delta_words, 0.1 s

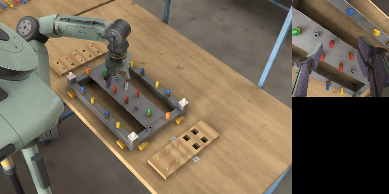R -47 959 955, 0 100 0, -97 0 22, 60. Base. Camera 1146, 5 73 68, 100 -6 0

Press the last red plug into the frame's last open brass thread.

done
